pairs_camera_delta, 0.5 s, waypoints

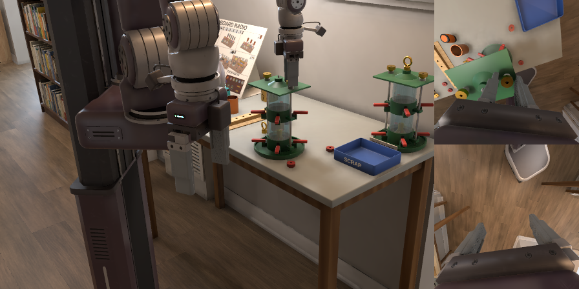R -21 39 765, 6 90 42, 50 -40 77, 94. L 214 -188 1430, 6 91 42, 7 42 -91, 35. Base. Camera 686, -6 -91 -42

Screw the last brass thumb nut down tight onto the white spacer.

R: position x=+0 y=+0 z=+0 rotation rx=-0.1 ry=+0.0 rz=+0.0 | L: position x=+0 y=+0 z=+0 grip=-22 | base forward=+0 left=+0 turn_left=+0.0
